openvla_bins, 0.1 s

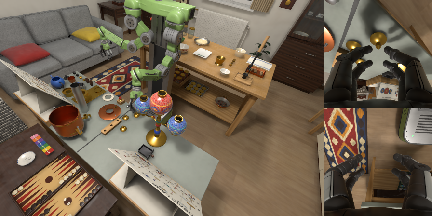R -568 -528 1565, -10 69 72, 85 43 -29, 65, tips 18 -40 146, 18 40 146, -18 40 146, -18 -40 146. L -185 16 1091, -8 93 37, 100 5 8, 24, tips 18 20 147, 18 -20 146, -18 -20 147, -18 20 147. Base. Camera 883, 10 -68 -72

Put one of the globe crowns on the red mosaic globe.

128 128 128 128 128 128 132 128 128 128 128 128 128 128 128 128 128 128 128 128 133 130 128 128 128 45 128 126 128 128 129 127 128 129 128 128 127 128 128 128 128
